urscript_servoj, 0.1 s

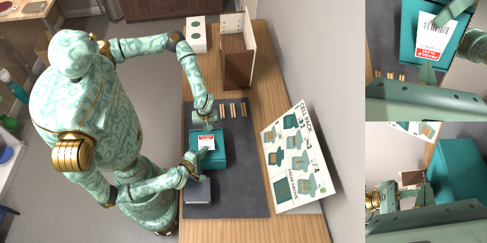R joints -2 6 -13 102 80 -49 30, 447 -45 138, 61 76 -23, -1 -29 -96, 0. L joints 94 14 -117 87 114 -74 3, 452 56 156, 0 -1 -100, -100 0 0, 0. Torso joints 491. Base. Camera 471 -601 1158, -11 57 -81, 99 2 -12
servoj([-0.0381, 0.1107, -0.2235, 1.7867, 1.3885, -0.8616, 0.5165]) # right
rq_move(254) # right
servoj([1.6424, 0.2480, -2.0445, 1.5224, 1.9968, -1.2985, 0.0469]) # left
rq_move(255) # left
set_torso([0.491])
set_base([0.000, 0.000, 0.0000])

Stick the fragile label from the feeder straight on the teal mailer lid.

servoj([-0.0354, 0.1106, -0.2344, 1.7896, 1.2812, -0.8791, 0.5577]) # right
rq_move(255) # right
servoj([1.5975, 0.2182, -2.0472, 1.4838, 1.9618, -1.2692, 0.0523]) # left
